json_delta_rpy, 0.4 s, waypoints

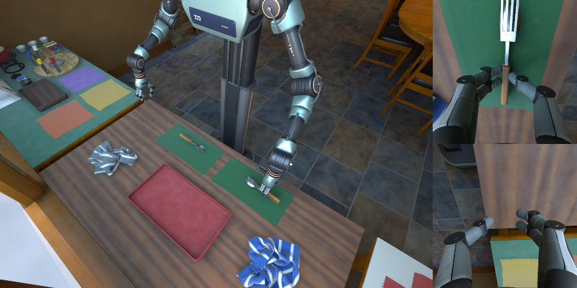R 267 -406 872, 0 0 -100, 100 0 0, 40, tips 0 -29 145, 12 27 147, -12 28 147. L 336 477 816, 7 -1 -100, -99 7 -7, 10, tips 0 15 145, 12 -12 147, -12 -12 147. Base. Camera 827 569 1724, -49 -38 -78, -61 79 0

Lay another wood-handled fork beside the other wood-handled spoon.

{"right": {"position": {"x": 0.2, "y": -0.4, "z": -0.3}, "rotation": {"roll": 0.1, "pitch": 0.0, "yaw": 0.0}, "thumb": {"thumb_x": 0.0, "thumb_y": 0.7, "thumb_z": -0.1}, "index": {"index_x": 0.0, "index_y": -0.7, "index_z": -0.1}, "middle": {"middle_x": 0.0, "middle_y": 0.1, "middle_z": -0.1}}, "left": {"position": {"x": 0.8, "y": -0.1, "z": -5.5}, "rotation": {"roll": 0.0, "pitch": 0.3, "yaw": 0.5}, "grip": 0.00, "thumb": {"thumb_x": 0.0, "thumb_y": -2.5, "thumb_z": -0.5}, "index": {"index_x": 0.0, "index_y": 2.5, "index_z": -0.5}, "middle": {"middle_x": 0.0, "middle_y": 2.5, "middle_z": -1.0}}, "base": {"forward": 0.1, "left": 0.4, "turn_left": 0.0}}
